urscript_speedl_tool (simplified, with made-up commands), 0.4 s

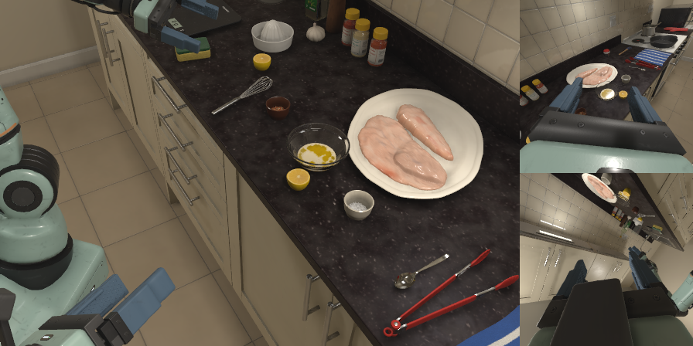R -139 501 323, 51 17 85, -73 61 32, 80. L -110 506 906, 92 28 -26, -33 27 -90, 82. Camera 1722, 0 70 71, 100 0 0

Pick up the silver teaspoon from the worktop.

right: speedl(in_tool([0.081, -0.012, 0.053, 0.00, -0.08, -0.45]), a=5)
right: rq_move(50)
left: speedl(in_tool([0.013, -0.006, 0.231, 0.04, -0.10, -0.05]), a=5)
left: rq_move(43)
